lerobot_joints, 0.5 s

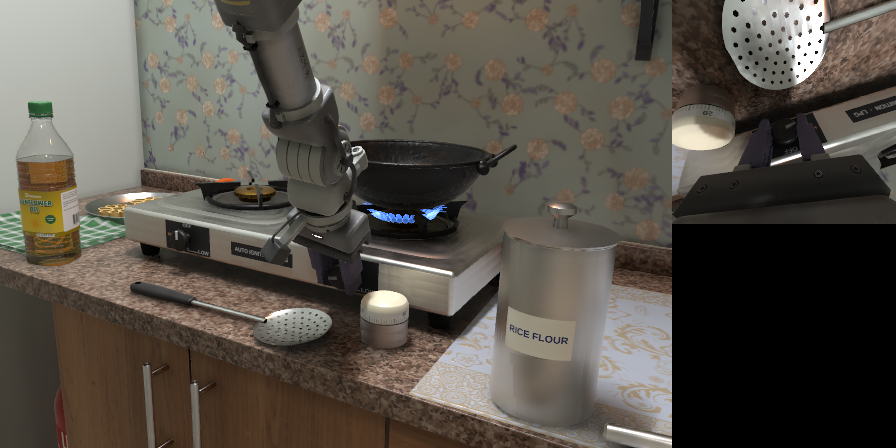R joints -8 62 3 78 7 9 5, 716 124 902, 50 13 -86, 0 99 15, 36. Torso joints 206. Camera 16 -292 1201, 83 50 -26, 52 -85 2
{"j1.pos": -7.8, "j2.pos": 62.4, "j3.pos": 2.5, "j4.pos": 77.9, "j5.pos": 6.7, "j6.pos": 8.9, "j7.pos": 4.7, "grip.pos": 38, "t1.pos": 206.5}

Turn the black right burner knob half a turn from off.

{"j1.pos": -39.0, "j2.pos": 73.8, "j3.pos": -37.1, "j4.pos": 69.3, "j5.pos": 2.8, "j6.pos": 23.8, "j7.pos": 23.3, "grip.pos": 1, "t1.pos": 206.1}
